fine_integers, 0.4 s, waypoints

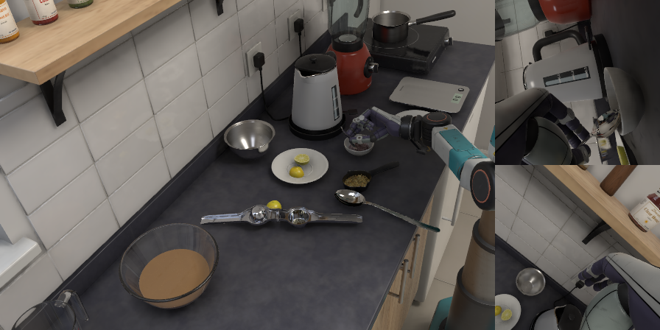R 445 78 528, 0 0 -100, 100 0 0, 93, tips 15 -10 122, 21 103 119, 4 105 123, -13 105 119, -28 102 98. L 418 51 83, 71 60 -37, -70 65 -29, 1, tips 15 -38 121, 24 -55 121, 7 -54 123, -8 -29 64, -17 -31 57. Camera 7 1101 894, 47 -63 -62, -85 -52 -11
44483,7833,52829,-22215,-22202,9,9310,1482,-972,12204,2128,10338,11906,394,10507,12291,-1256,10536,11947,-2834,10150,9842,41784,5104,8273,-9517,17076,2549,149,1475,-3788,12139,2356,-5452,12071,656,-5423,12325,-763,-2903,6420,-1710,-3105,5719

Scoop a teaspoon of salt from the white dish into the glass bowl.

44472,7840,52835,-22217,-22202,4,9310,1481,-970,12205,2128,10337,11907,393,10506,12291,-1256,10535,11947,-2834,10150,9843,41711,4970,6643,-9771,17275,1800,0,1498,-4770,11743,2264,-5023,11919,601,-4838,12043,-793,-2918,6256,-1628,-3112,5764
